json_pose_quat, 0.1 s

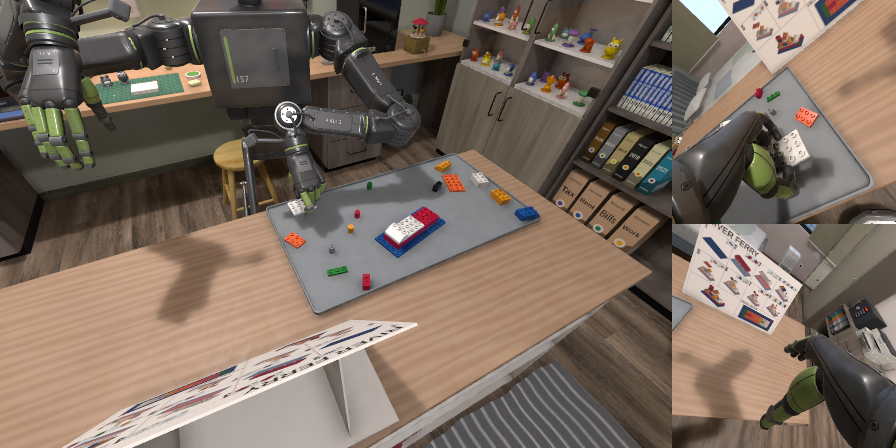R 485 -263 1115, 0 0 -100, 100 0 0, 96, tips 15 -12 123, 21 106 124, 4 106 125, -13 107 122, -28 104 102. L 401 76 849, 1 -1 -100, -96 -29 -1, 26, tips 16 -18 107, 16 -75 108, 6 -43 68, -10 -41 61, -22 -40 55. Base. Camera 1009 51 1390, -69 13 -71, 17 99 1
{"right": {"position": [0.485, -0.263, 1.115], "rotation": [0.001, -0.707, -0.707, 0.000], "gripper": 0.096, "thumb": [0.015, -0.012, 0.123], "index": [0.021, 0.106, 0.124], "middle": [0.004, 0.106, 0.125], "ring": [-0.013, 0.107, 0.122], "little": [-0.028, 0.104, 0.102]}, "left": {"position": [0.401, 0.076, 0.849], "rotation": [0.000, -0.803, 0.596, -0.005], "gripper": 0.026, "thumb": [0.016, -0.018, 0.107], "index": [0.016, -0.075, 0.108], "middle": [0.006, -0.043, 0.068], "ring": [-0.010, -0.041, 0.061], "little": [-0.022, -0.040, 0.055]}, "base": [0.000, 0.000, 0.000]}

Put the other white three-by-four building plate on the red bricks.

{"right": {"position": [0.485, -0.262, 1.115]}, "left": {"position": [0.412, 0.130, 0.856], "rotation": [-0.004, -0.816, 0.578, -0.003], "gripper": 0.011, "thumb": [0.016, -0.027, 0.105], "index": [0.017, -0.067, 0.105], "middle": [0.006, -0.044, 0.066], "ring": [-0.010, -0.042, 0.059], "little": [-0.022, -0.040, 0.053]}}
